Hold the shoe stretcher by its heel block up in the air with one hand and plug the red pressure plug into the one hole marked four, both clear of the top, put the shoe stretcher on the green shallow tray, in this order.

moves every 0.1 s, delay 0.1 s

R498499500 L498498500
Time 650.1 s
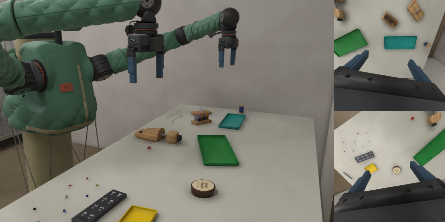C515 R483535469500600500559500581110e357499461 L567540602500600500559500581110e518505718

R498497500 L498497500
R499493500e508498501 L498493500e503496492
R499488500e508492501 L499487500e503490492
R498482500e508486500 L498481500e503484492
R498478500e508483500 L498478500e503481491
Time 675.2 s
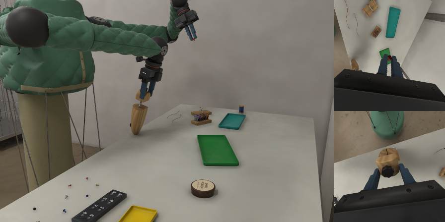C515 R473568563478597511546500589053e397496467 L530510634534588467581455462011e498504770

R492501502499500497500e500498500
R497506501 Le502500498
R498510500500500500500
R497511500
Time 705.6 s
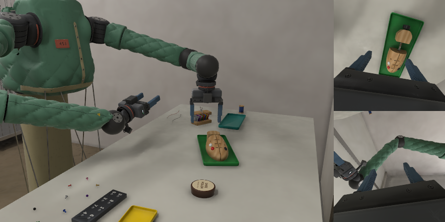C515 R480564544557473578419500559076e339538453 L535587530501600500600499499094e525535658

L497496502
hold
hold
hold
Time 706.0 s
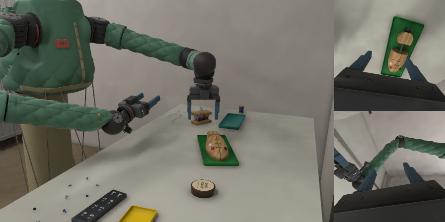C515 R480564544557473578419500559076e339538453 L532584532500600500600500499094e525535659

hold
hold
hold
hold
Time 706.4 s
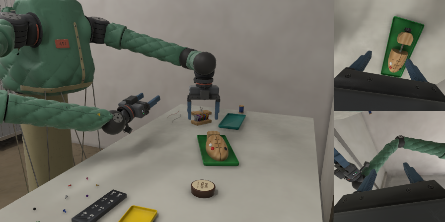C515 R480564544557473578419500559076e339538453 L532584532500600501600500499094e525535659

hold
hold
hold
hold
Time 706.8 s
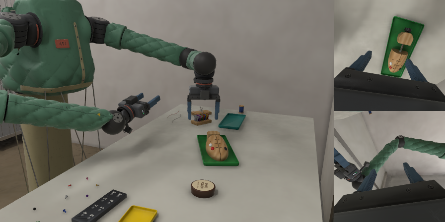C515 R480564544557473578419500559076e339538453 L533584532500600501600500499094e525535659

done
